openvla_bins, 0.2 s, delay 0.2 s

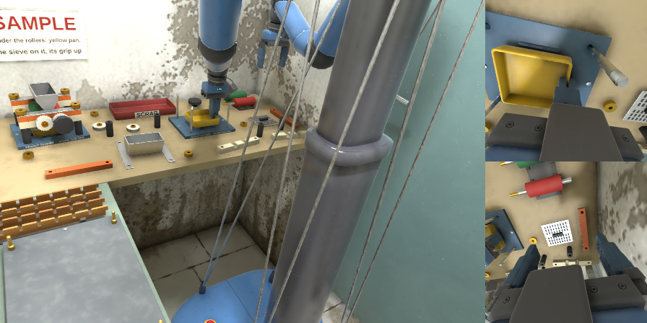R 111 -379 1351, -12 85 51, 85 -18 49, 94. L -108 -176 1300, -12 85 51, 85 -18 50, 2. Base. Camera 572, 12 -85 -51

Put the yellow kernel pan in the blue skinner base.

128 128 128 128 128 128 255 128 129 128 128 128 128 0 128 128 128
